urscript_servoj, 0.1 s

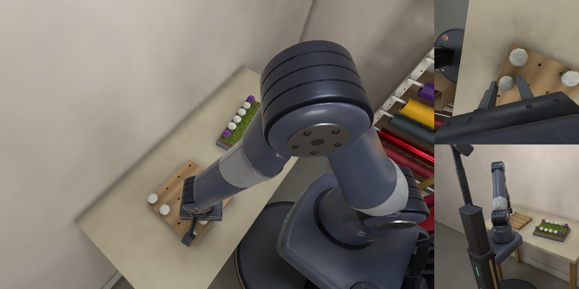R joints -37 46 104 0 29 89, 369 231 57, 0 0 -100, 79 61 0, 41. Torso joints 540. Base. Camera 228 332 770, 33 -40 -86, -78 -63 -1
servoj([-0.6404, 0.8108, 1.8121, 0.0056, 0.5145, 1.5485])
rq_move(160)
set_torso([0.540])
set_base([0.000, 0.000, 0.0000])

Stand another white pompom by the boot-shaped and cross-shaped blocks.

servoj([-0.6399, 0.8111, 1.8114, 0.0046, 0.5159, 1.5419])
rq_move(211)
set_base([0.000, 0.000, 0.0002])
